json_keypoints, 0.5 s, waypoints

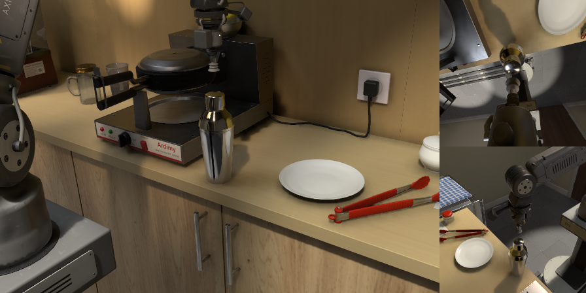R 559 -32 263, 0 0 -100, 0 -100 0, 40. Camera -207 -643 523, 72 57 -41, 60 -80 -4
{"arm": {"points": [559.6, -32.1, 383.3, 559.4, -2.2, 263.3, 559.4, -62.2, 263.3]}}

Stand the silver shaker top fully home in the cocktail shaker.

{"arm": {"points": [559.4, -31.9, 407.2, 559.1, -2.0, 287.2, 559.1, -62.0, 287.2]}}
